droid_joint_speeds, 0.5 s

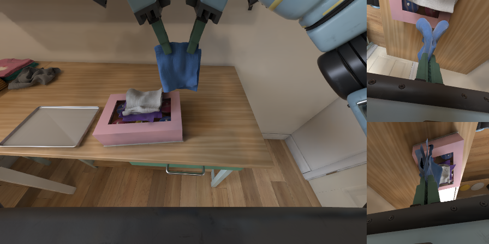R joints 130 12 -64 66 99 -104 -31, 565 -22 265, -1 32 -95, -100 -3 0, 3. L joints 151 19 -100 71 129 -84 -36, 562 43 265, 1 -32 -95, 100 4 0, 2. Torso joints 366. Base. Head 0 52. Camera 204 0 400, 62 0 -79, 0 -100 0

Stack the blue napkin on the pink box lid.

[0.00, 0.00, 0.00, 0.00, 0.00, 0.00, 0.00, 1.00, 0.00, 0.00, 0.00, 0.00, 0.00, 0.00, 0.00, 0.99, 0.000, 0.000, 0.151, 0.003, 0.00, 0.00]
